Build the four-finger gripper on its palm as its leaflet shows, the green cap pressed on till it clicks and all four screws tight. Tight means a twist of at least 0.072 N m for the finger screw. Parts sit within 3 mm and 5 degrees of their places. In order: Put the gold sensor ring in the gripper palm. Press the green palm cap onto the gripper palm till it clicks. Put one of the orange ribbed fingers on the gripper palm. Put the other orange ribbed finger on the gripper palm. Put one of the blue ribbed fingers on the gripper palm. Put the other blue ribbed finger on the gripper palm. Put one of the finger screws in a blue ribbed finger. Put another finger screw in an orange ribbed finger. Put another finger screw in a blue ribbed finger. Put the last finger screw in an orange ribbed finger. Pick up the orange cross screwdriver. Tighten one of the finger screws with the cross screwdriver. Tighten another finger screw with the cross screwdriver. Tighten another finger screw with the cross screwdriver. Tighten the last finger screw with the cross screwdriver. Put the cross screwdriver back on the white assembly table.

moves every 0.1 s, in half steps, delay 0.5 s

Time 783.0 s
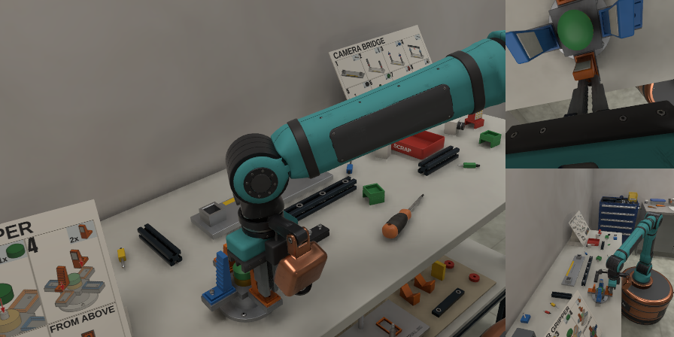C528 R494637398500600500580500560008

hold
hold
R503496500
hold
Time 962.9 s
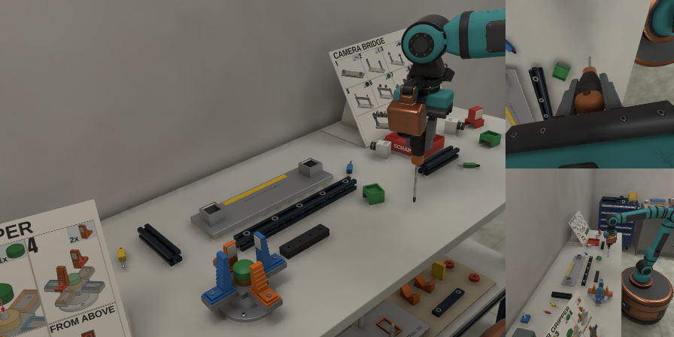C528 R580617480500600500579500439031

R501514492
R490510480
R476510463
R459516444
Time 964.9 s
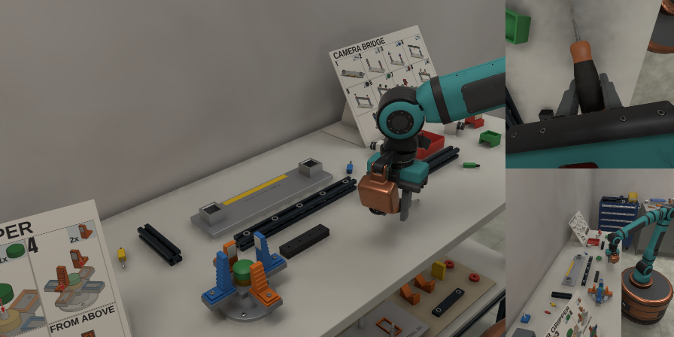C528 R561647455500600501579500438032

R503494500
hold
hold
hold
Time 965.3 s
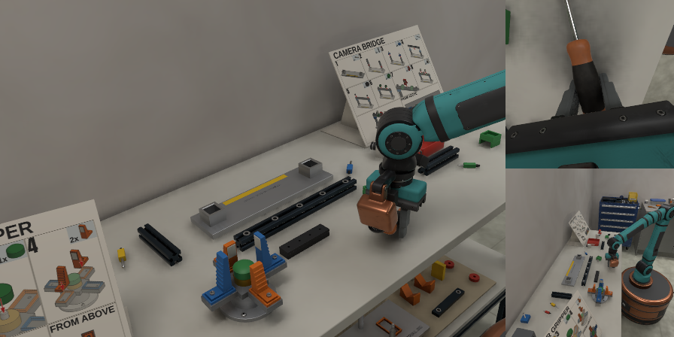C528 R561654455500600500579500438032

hold
hold
R503496500
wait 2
R503496500500500500518
hold
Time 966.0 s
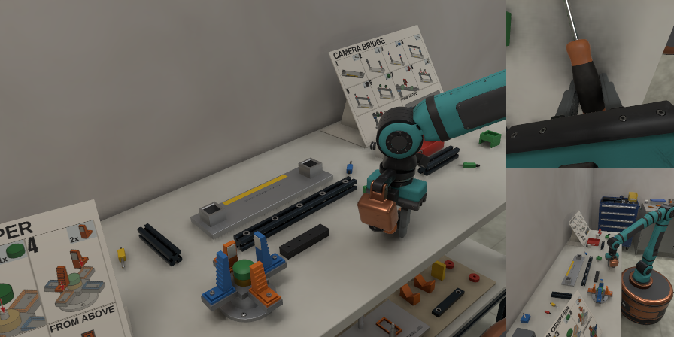C528 R562654455500600500579500438032

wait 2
R502492499
R502482499
R502462499
R502440499
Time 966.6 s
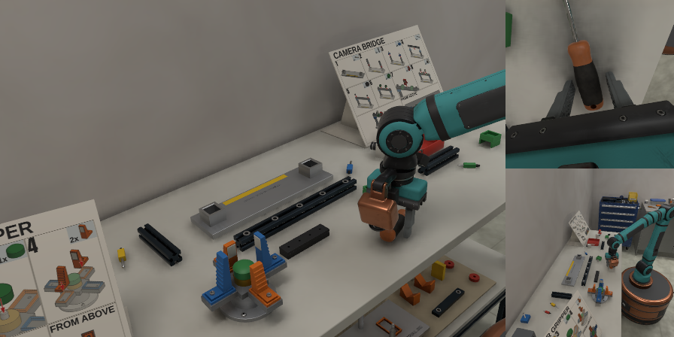C528 R562653455500600500579500438050

R502416499
R502394499
R502386499
R502388499
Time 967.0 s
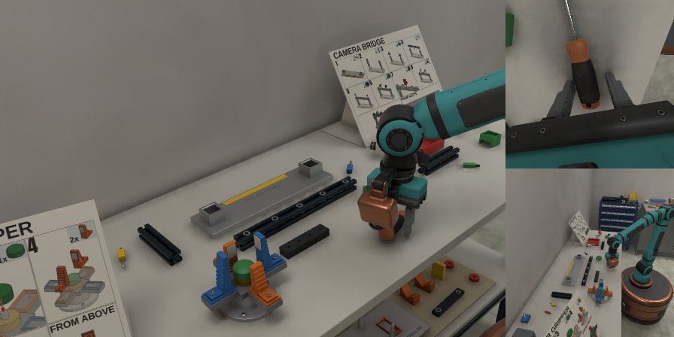C528 R562651455500600500579500438050

R503410500
R503442500
hold
hold
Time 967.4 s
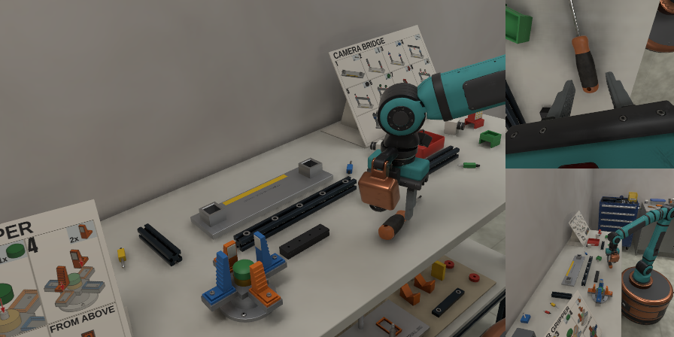C528 R562637455500600500579500438050

hold
hold
hold
hold
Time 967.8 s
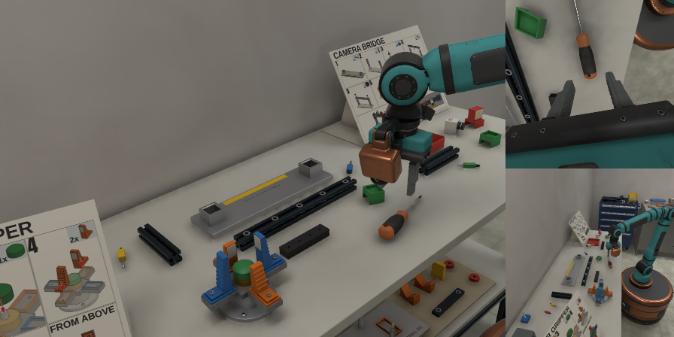C528 R562626455500600500579500438050

hold
hold
hold
hold
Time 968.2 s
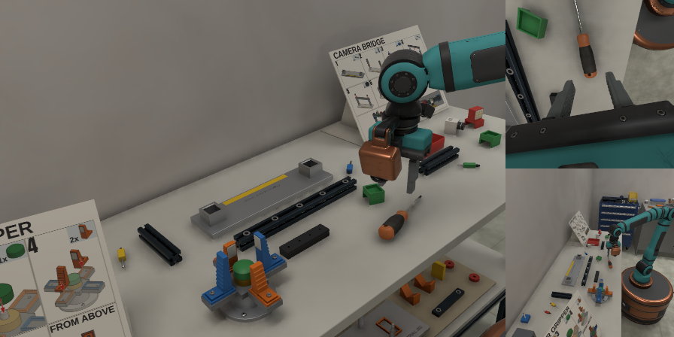C528 R562626455500600500579500438050

hold
hold
hold
hold
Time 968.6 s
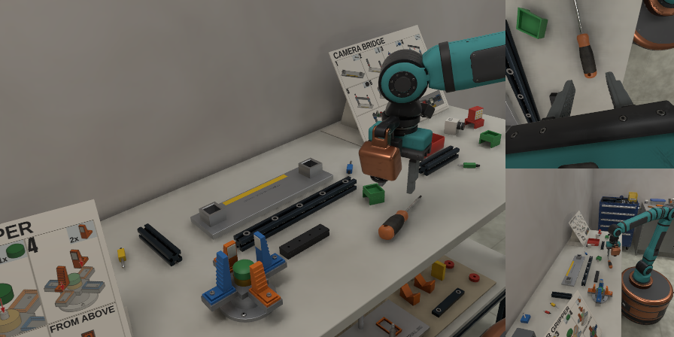C528 R562626455500600500579500438050

done
